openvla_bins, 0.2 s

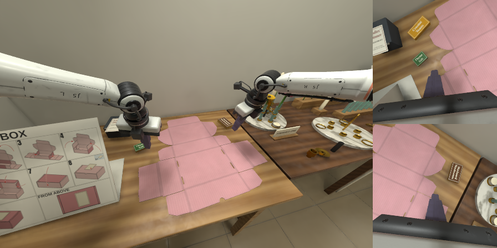R 239 18 608, -9 60 80, 83 -40 39, 0. L -161 88 518, -8 60 80, 100 9 3, 0. Camera 490, 0 -79 -62

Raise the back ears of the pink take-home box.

137 135 156 129 155 166 0 134 139 150 136 95 87 1
